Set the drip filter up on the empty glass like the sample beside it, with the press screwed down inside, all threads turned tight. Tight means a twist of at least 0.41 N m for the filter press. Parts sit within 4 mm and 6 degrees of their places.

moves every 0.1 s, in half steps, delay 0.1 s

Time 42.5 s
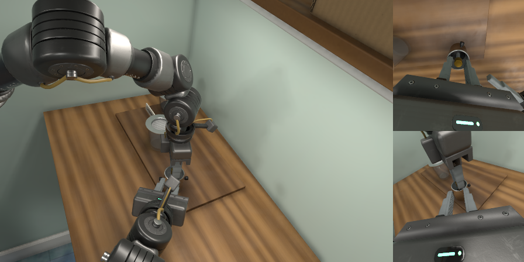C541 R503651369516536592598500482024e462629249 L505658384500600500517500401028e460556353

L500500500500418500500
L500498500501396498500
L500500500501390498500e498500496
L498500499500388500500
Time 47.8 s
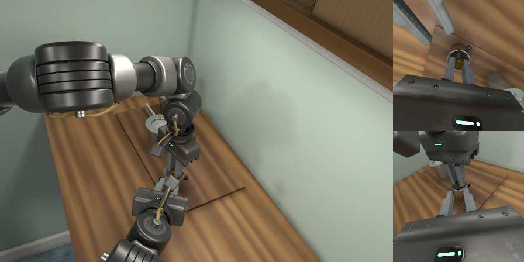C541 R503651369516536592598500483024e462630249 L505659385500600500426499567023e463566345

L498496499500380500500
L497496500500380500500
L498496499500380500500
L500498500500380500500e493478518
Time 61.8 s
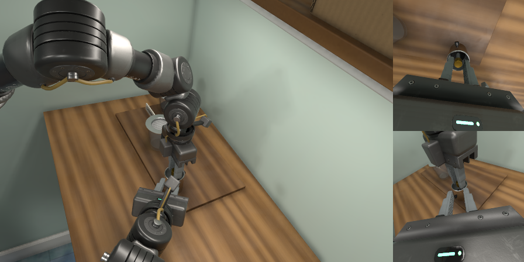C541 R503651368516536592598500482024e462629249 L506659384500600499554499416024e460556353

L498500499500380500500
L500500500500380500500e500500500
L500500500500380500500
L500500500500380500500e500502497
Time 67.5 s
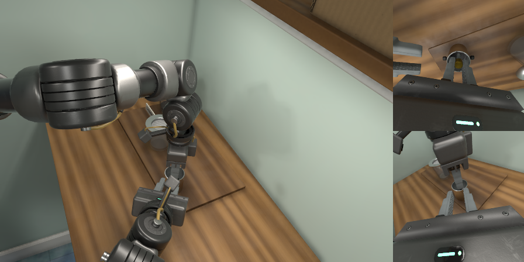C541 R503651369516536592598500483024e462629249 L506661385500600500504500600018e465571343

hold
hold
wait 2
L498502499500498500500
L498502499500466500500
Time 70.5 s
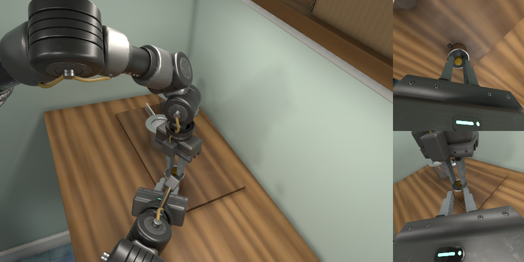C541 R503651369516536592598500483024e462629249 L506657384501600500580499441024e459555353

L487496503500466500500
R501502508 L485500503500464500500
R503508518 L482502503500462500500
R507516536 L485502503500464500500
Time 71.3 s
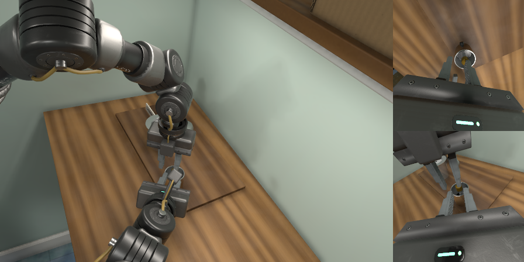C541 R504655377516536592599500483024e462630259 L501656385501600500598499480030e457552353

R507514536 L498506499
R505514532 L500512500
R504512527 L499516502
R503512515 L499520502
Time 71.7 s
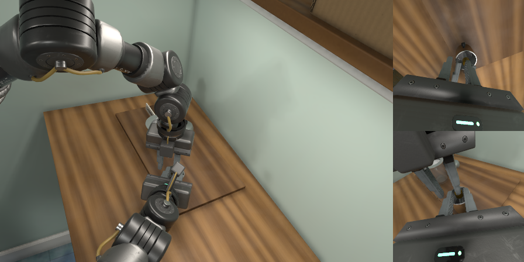C541 R506658385516536592599500483024e461631268 L501657385501600500599499483029e457552353

R503514505500500500484 L500524500
R501518498 L500526500
R503522497
R503524497
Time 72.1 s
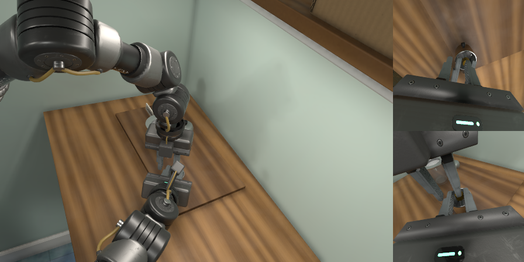C541 R506659386516535592598500482024e460631270 L501657385503600500599497483030e457552353

hold
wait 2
R500520500496498502500
hold
hold
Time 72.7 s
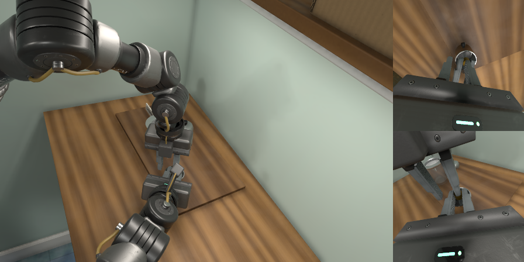C541 R506659386517534592598499482018e460632270 L501657385504600500598496483030e457552353

R498524499 L499532502501500511500
R500526497 L497538500500500516500
R500530497 L496544502500500518500
R498532496495500503500 L496548502499502517500e530540501
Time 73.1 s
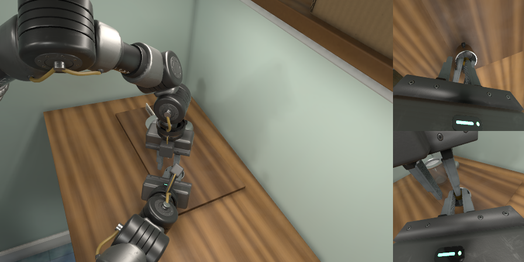C541 R506659386517533593598499482018e460633270 L501657385501600500599499483030e458553353

R501532496493512502500 L497550503499514514500e530546491
R501532496492524504500 L498550506499526514500e529546490
R501532496492532504500 L498550506500534513500
R501532496493532505500 L496550507498536512500
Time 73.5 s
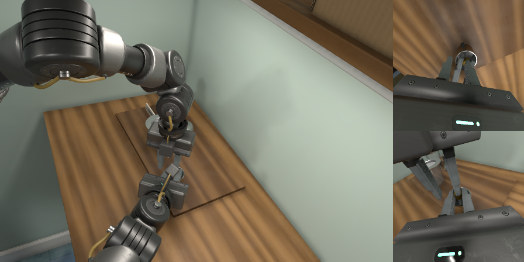C541 R506659386528533590596499471018e460635268 L501657386499600500596501473030e459555352

R501532496493532505500 L498550509498538512500
R501532496492530504500 L499550507497536513500
R500530497492520504500 L498550506500524513500
L497550503500512513500
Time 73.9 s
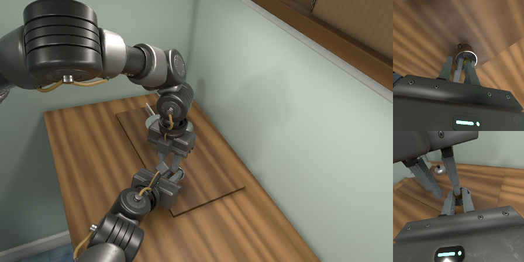C541 R506659386545533583588499452018e458639268 L501657387499600499588500453029e460557352

hold
hold
R500534497
R500536497495504503500 L496550502501504511500
R500536497495514503500 L497550503501516511500
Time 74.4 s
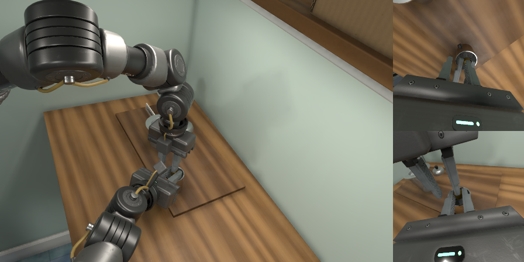C541 R506659386547533582587499450018e458640268 L501657387499600499587500451029e460557352

R500536497492528504500 L499550504500530513500
R501536498492536504500 L499550507500538513500
R503536500492538504500 L501550508500540513500
R503536503492538504500 L502550510500540513500
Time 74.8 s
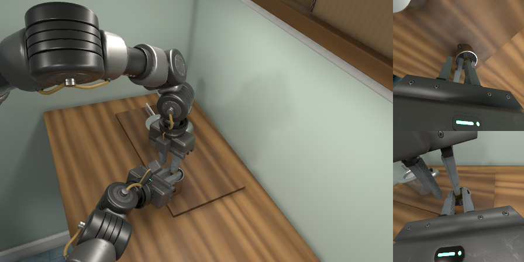C541 R506659385559533574579499438018e457642270 L501657387499600499579500439030e461558352

R505536504493538505500 L504550511501538511500
R506530505495528506500 L505542509501528508500
R509524508496514507500 L506534508501516506500
R511510512 L506528508501506506500
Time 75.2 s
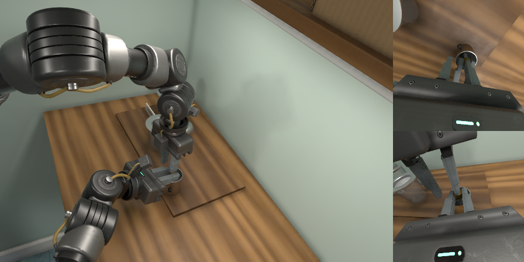C541 R505660384573533560564499423018e455643276 L501657387499600499563500423030e462559351

R514498514498502506510 L508522506502502504500
R514492514499502504506 L508520506
R513488513 L505520504
R506486508501500498500
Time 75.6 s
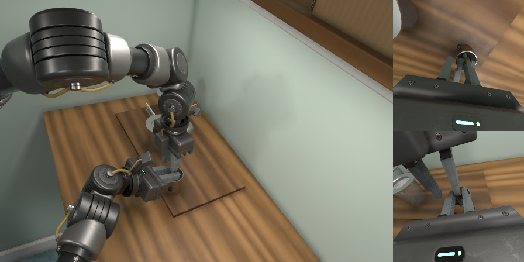C541 R506659385573537558562499422018e455644277 L502657388499600499561499421029e461559351

R499492502 L498518499503500503500
R492494494 L502514501502498501500
R486494486 L502506501503498500500
R475490480e499516479 L502496501501498498500
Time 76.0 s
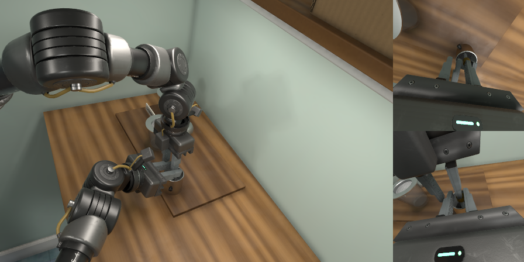C541 R506657386573536558562500422024e455642278 L502657388499600499561500421029e461559351

R470488473 L502480501
R471490476 L502462501501500498500
R478490482 L500452500
R488496493 L498466499
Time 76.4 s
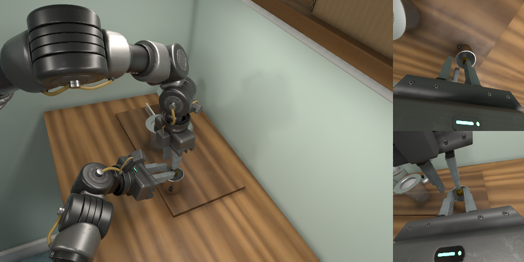C541 R501655381573536558562500422024e455645273 L503653388500600499562499422030e459556350

L500486500
hold
hold
R500500500
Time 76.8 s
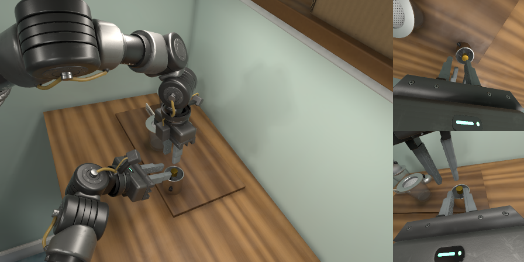C541 R500654380573536558562500422024e455646272 L502649388501600500562499421030e457554350

hold
Le498494506
Le494486513
Le491478521
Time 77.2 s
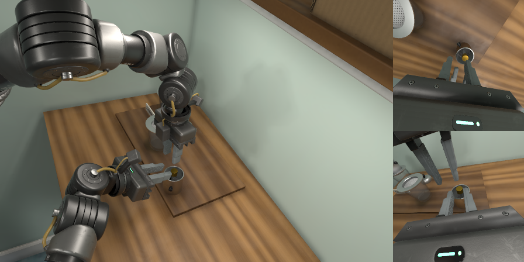C541 R500654380573536558562500422024e455646272 L502649388501600500562500421030e457554350

R498500499 L500500500500500500494e489476522
R496496492499496502500 L498498499500504497500e491482514
R493490484499490502500 L497498500500508497500e493492502
R490480468497482503500 L496496499501518493500
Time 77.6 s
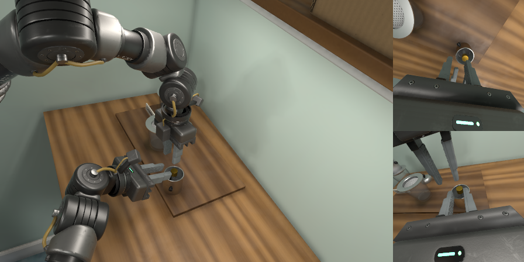C541 R500654380573536558563500422024e455646272 L502649389501600500561499421029e456550354

R485470452496472505500 L494496498502526488500
R481460438493464505500 L494492498501532486500
R477458433493462505500 L493492496503534484500
R476458434492462506500 L493492499501536483500e481482495
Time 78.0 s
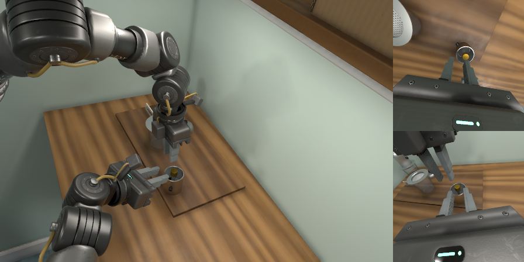C541 R497648372561540568575500433024e455649264 L501648388507600500549496413024e454549351

R478462438492464506500 L493492499501536483500e478474508
R482468452493472505500 L493492499500536484500e480474512
R487480469496480505500 L493492496501536486500e486484504
R493490484 L495496496503538484500e492490504
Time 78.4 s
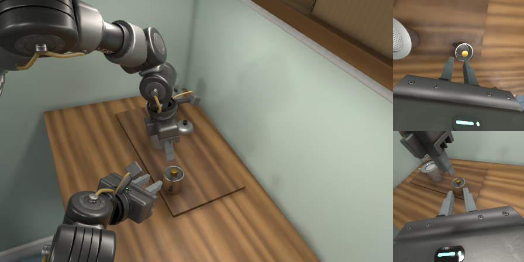C541 R493641360543544578588500452024e459642252 L500646388518598497526493404024e450545351

L498500496503536484500
R500500500 L501506498501536483500
L504510498500536484500
L505512497500538484500
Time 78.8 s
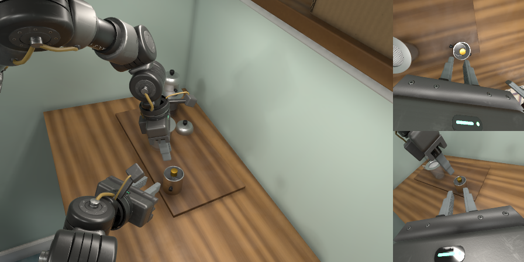C541 R492640358539545580590500456024e459641250 L500646387527596493501493400024e449543352

L507512495501538486500
L507512495503536484500
L505512494503536484500
L504512495500534484500
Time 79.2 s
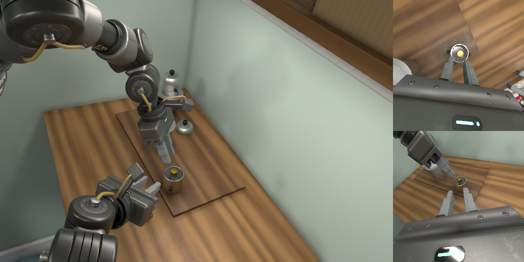C541 R492640358539546580590500456024e459640250 L501648387534593486475495403024e451544356

L504510495501532486500
L504508498502524488500
L503504497501516493500
L500502497500508497500
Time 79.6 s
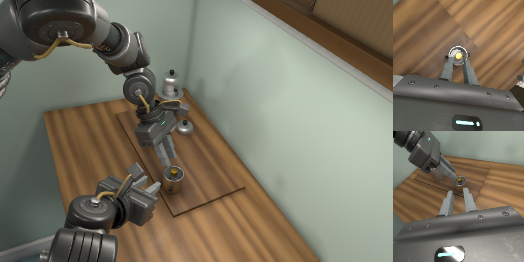C541 R492640358539546580590500456024e459640250 L502651386539590480455499411024e454545361

hold
L500500500
hold
hold
L504506498498500499500
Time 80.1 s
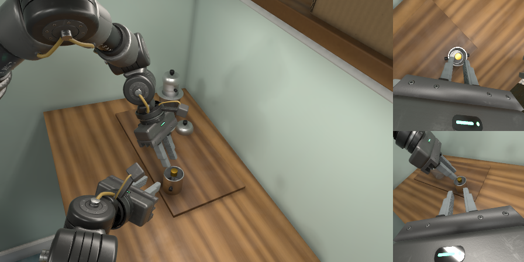C541 R492640358539546580590500456024e459641250 L502651386540589478452500412024e454545362

L508516496
L515528494
L518534491e530540483
L515532491e526538480
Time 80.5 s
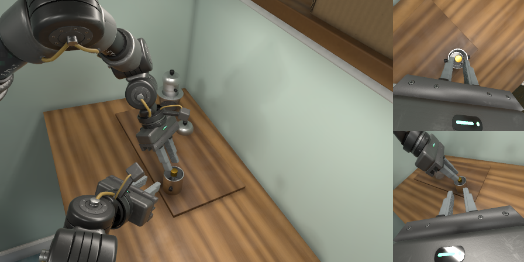C541 R492640358539546580590500456024e459641250 L504654385540589477452499412024e457548363

L511524493
L505512497
hold
hold
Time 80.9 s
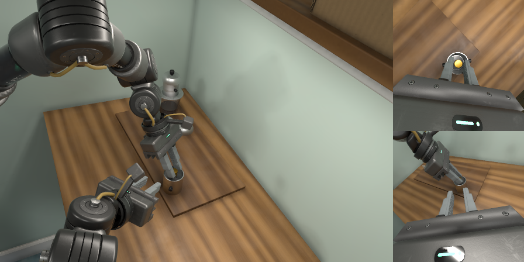C541 R492640358539546580590500456024e459641250 L506658384540589477452499412024e460553360

L500500500500500500485
hold
hold
hold
